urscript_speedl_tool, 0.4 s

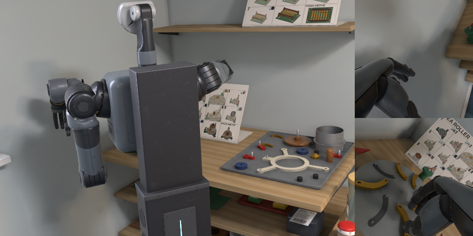R -131 651 1823, 3 100 5, 41 -6 91, 22, tips 17 27 124, 25 66 125, 6 66 124, -13 40 67. L -488 503 1628, 0 100 0, 35 0 -94, 96, tips 17 13 122, 29 -106 123, 6 -107 125, -18 -107 121. Base. Camera 1530, -2 29 96, 100 7 0

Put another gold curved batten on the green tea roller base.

speedl(in_tool([0.003, 0.001, -0.006, 0.02, 0.07, -1.11]), a=5) # right
rq_move(196) # right
set_thumb([0.000, 0.000, 0.000]) # right
set_index([0.000, 0.000, 0.000]) # right
set_middle([0.000, 0.000, 0.000]) # right
set_ring([0.000, 0.000, 0.000]) # right
speedl(in_tool([0.000, 0.000, 0.000, 0.00, 0.00, 0.00]), a=5) # left
rq_move(0) # left
set_thumb([0.000, 0.000, 0.000]) # left
set_index([0.000, 0.000, 0.000]) # left
set_middle([0.000, 0.000, 0.000]) # left
set_ring([0.000, 0.000, 0.000]) # left
set_base([0.000, 0.000, 0.000])
